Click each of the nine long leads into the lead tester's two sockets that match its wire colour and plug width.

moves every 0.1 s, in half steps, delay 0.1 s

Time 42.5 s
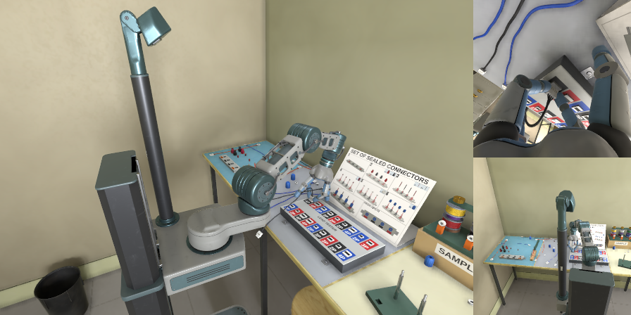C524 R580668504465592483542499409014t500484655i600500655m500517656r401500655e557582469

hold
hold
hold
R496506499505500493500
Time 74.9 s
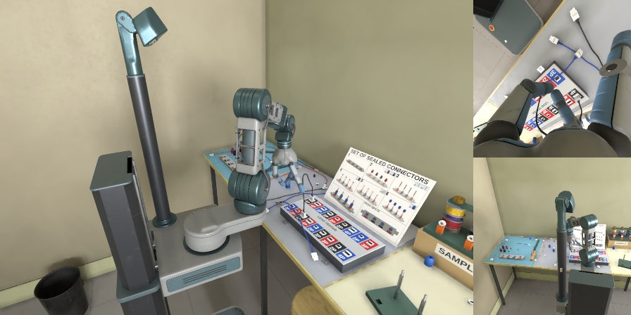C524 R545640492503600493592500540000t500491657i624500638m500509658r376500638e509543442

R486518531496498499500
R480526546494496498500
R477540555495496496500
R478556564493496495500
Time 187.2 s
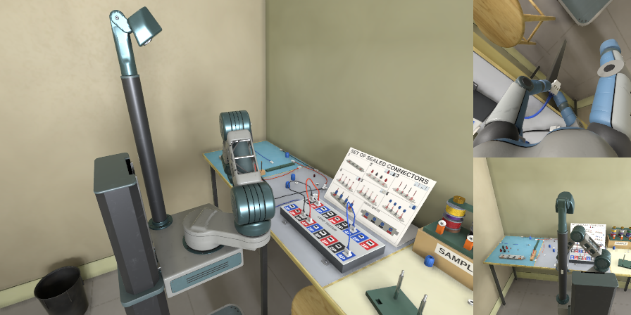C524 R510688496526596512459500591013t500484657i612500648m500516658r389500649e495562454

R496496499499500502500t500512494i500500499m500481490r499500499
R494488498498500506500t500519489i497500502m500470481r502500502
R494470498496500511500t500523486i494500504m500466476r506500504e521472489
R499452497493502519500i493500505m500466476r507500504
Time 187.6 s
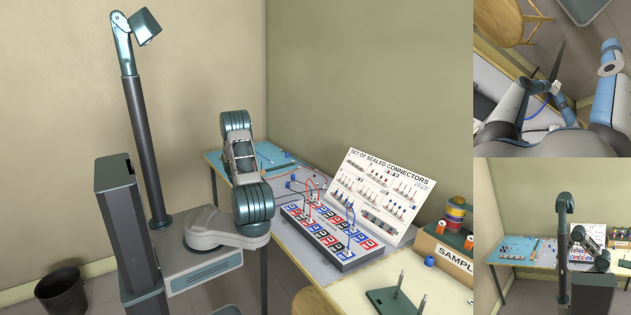C524 R509686495524597511459500591011t500486657i611500648m500515657r389500648e497560452

R501434503489500524500i493500504r504500502
R509416504488500525500i494500503r505500503
R514396508489500524500i495500503r507500503
R517382513490500520500i495500503r506500503
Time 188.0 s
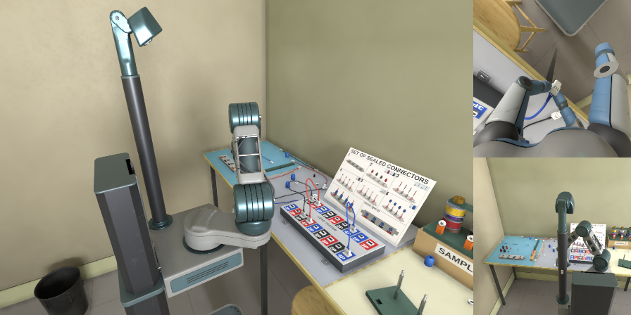C524 R509671495508600504460499592010t500486657i603500653m500515657r395500652e505551443

R514372514493498512500
R513370516496500505500i498500501r504500502
R514370520499504502500
R515374527500508500500
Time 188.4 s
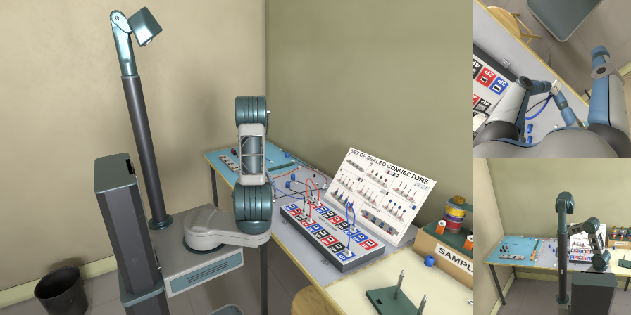C524 R512644498500600501460499591010t500486657i599500655m500515657r401500655e508546433

R517376534505514498500
R516378542513522494500
R515378544521534491500
R513380545528544489500
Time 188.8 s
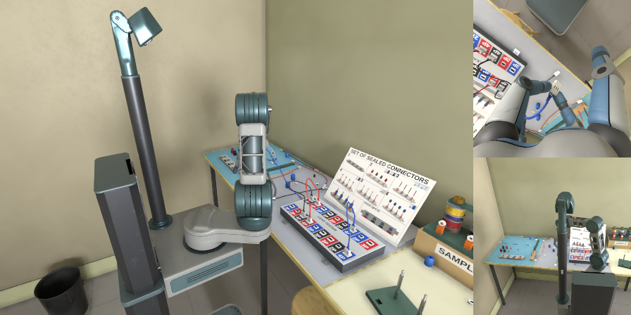C524 R516618506503600507471494596010t500486657i599500655m500515657r403500656e508544429

R510380547533552491500
R508380548536556495500
R508380548539558500500
R508388546537558503500
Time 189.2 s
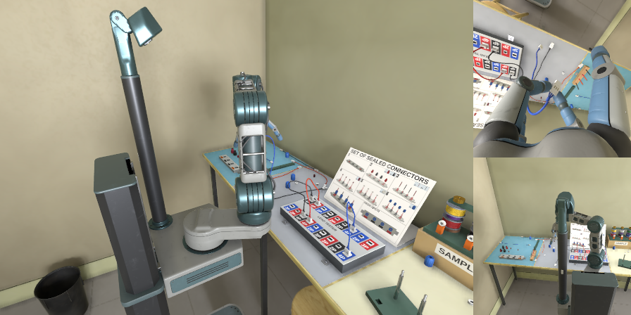C524 R518593516514595528507471595010t500486657i599500655m500515657r403500656e506542431

R505414536530546505500
R503440527522532504500
R504452519518524503500
R504454519516522502500
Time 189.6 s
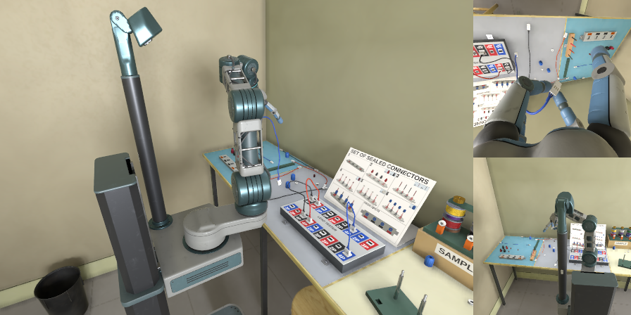C524 R520575523520588542535453581010t500486657i599500655m500515657r403500656e503542440

R505456521516522504500
R501458520517524506500e461498524
R501458515516524508500e445500520
R495456513516524508500e436502527
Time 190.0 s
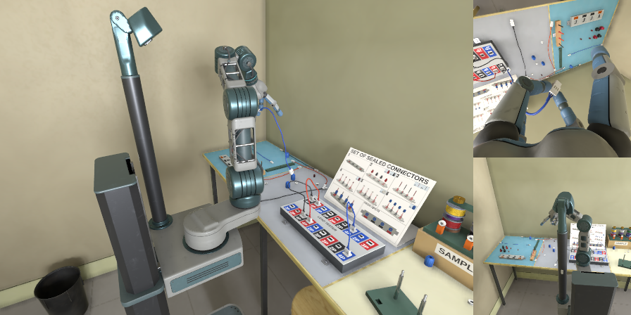C524 R521565527523584549550446568010t500486657i599500655m500515657r403500656e495542446

R498456516516524508500e438500534
R499456515518524509500e442500536
R489452507527536519500e452502514
R474448495537552531500e463504486
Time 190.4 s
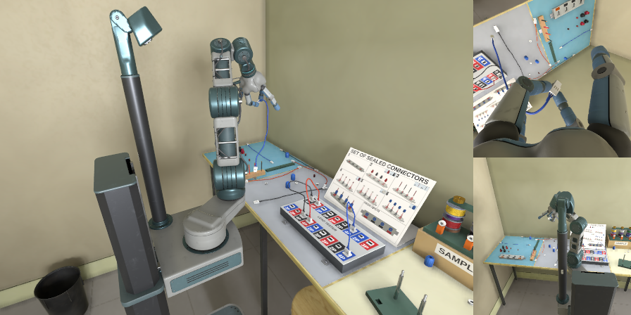C524 R520556530526579556565443550010t500486657i599500655m500515657r403500656e484542452

R468460466540560541500e469508452
R470480439535560543500e469516430
R497494413531556537500e468524415
R527496395528556528500e462532413
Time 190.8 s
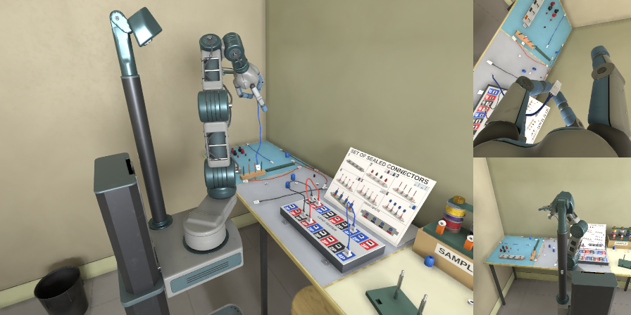C524 R514549522530571564591459502010t500486657i599500655m500515657r403500656e477545439

R553496390521552519500e448530433
R563494391510546512500e441520465
R568496395499546513500e437508508
R571494397494546517500e450492547
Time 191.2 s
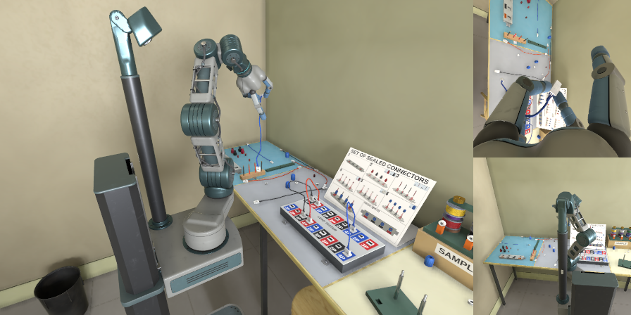C524 R525548498544567560589473464010t500486657i599500655m500515657r403500656e466550430

R571494397494546517500e478486564
R572494395497546514500
R572494395501546509500
R572492395502548505500
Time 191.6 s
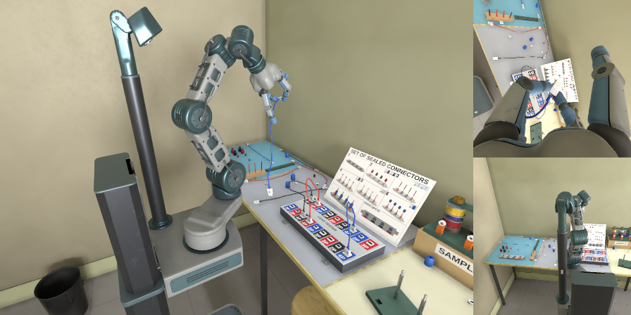C524 R540547476553574541575481437010t500486657i599500655m500515657r403500656e465548441

R569494398504546501500
R565496403508544497500
R557496412509538493500
R547496426508532490500
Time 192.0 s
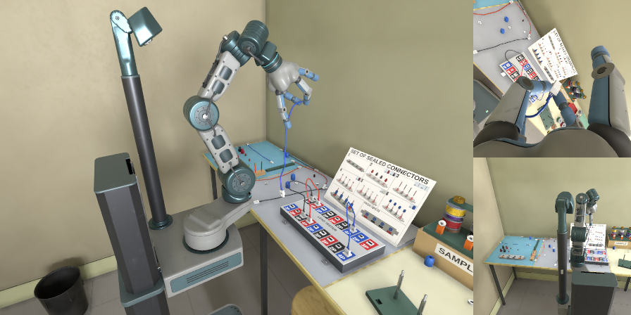C524 R554545454564572526551485415010t500486657i599500655m500515657r403500656e472547439

R537498443506526489500
R529498458505520493500e504508461
R518500475501512496500e500506478
hold
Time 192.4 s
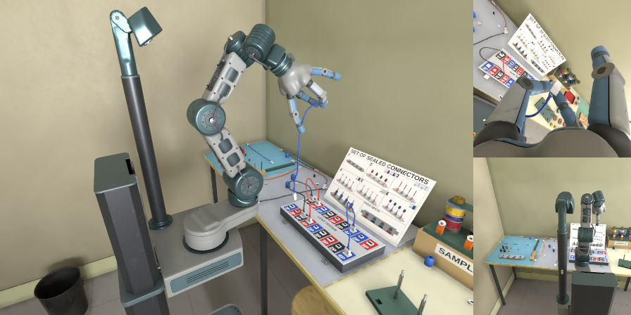C524 R561545443572567518535487407010t500486657i599500655m500515657r403500656e474549431

R499500502
hold
hold
hold
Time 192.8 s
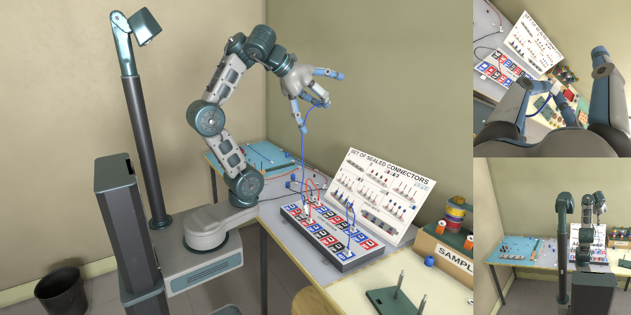C524 R562545442572567517534487407010t500486657i599500655m500515657r403500656e474549431

R500500500
hold
hold
hold
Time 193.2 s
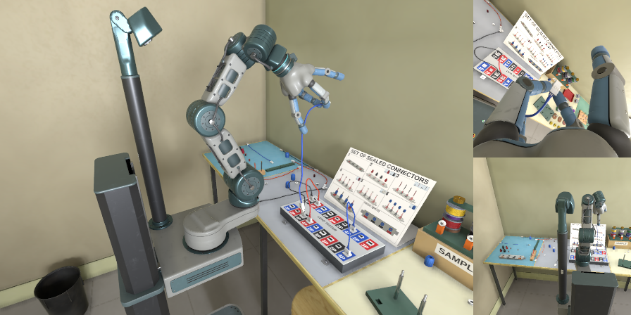C524 R562545442572567517534487407010t500486657i599500655m500515657r403500656e474549431

hold
hold
hold
hold
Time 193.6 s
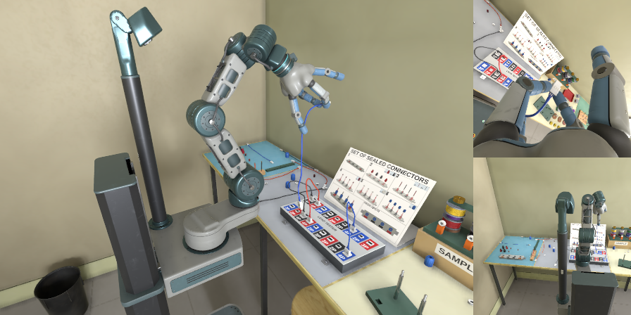C524 R562545442572567517534487407010t500486657i599500655m500515657r403500656e474549431

hold
hold
hold
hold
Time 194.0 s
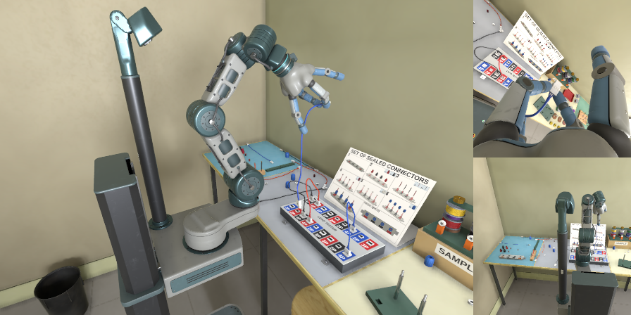C524 R562545442572567517534487407010t500486657i599500655m500515657r403500656e474549431

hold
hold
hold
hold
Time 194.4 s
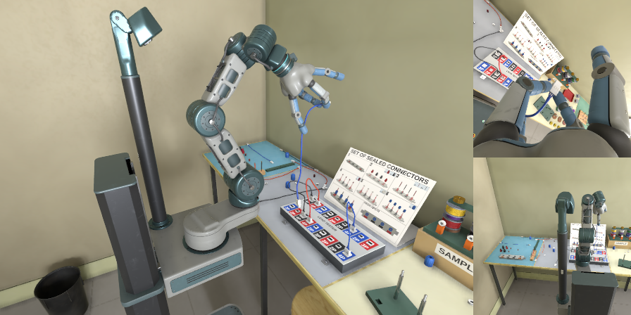C524 R562545442572567517534487407010t500486657i599500655m500515657r403500656e474549431

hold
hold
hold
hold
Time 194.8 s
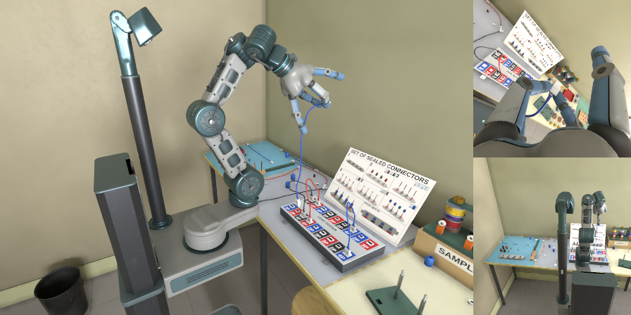C524 R562545442572567517534487407010t500486657i599500655m500515657r403500656e474549431

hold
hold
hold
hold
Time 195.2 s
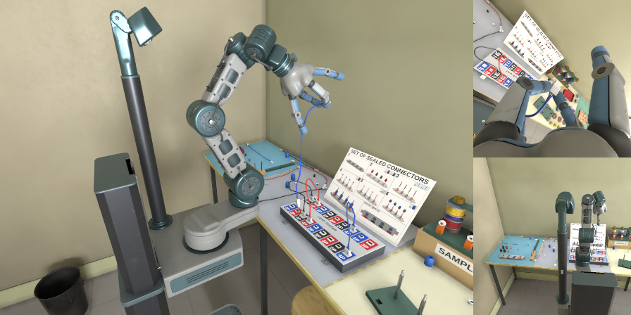C524 R562545442572567517534487407010t500486657i599500655m500515657r403500656e474549431

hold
R500512500499500502500t500520488i499500500m500469479
R498528499499500504500t500515491m500475484e487514472
R497550497498500506500t500513493i498500500m500479488
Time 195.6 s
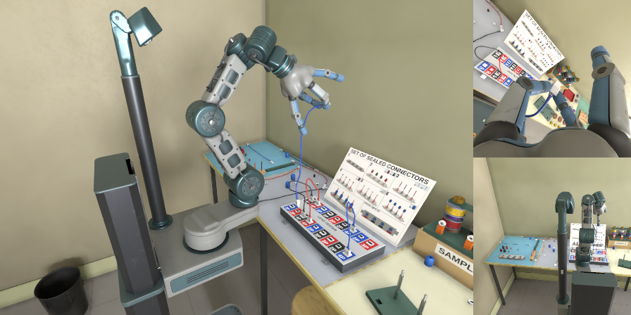C524 R562548442571568517535486407011t500486657i598500656m500515657r403500656e473550429

R495568496499500508500t500511495m500482490
R495588496495500518500t500509496m500484492e495522445
R495604496494500528500t500508496m500486493e504514455
R494612498492500531500t500508496m500487493e519508450
